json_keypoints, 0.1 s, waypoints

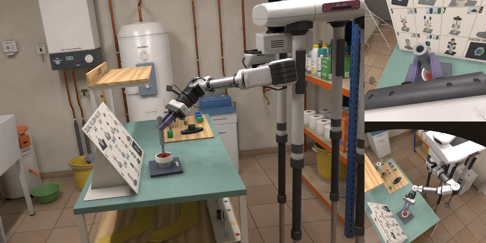R 677 245 183, 72 39 -57, 48 -87 0, 21. Base. Camera 483 1548 572, 8 -96 -28, -99 -5 -10
{"arm": {"points": [590.4, 198.0, 251.6, 666.7, 263.1, 182.6, 686.4, 227.6, 182.8]}, "base": [0.0, 0.0, 0.000]}

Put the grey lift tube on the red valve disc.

{"arm": {"points": [590.5, 198.0, 249.6, 667.9, 261.1, 180.6, 685.2, 229.7, 180.8]}, "base": [0.0, -0.2, 0.000]}
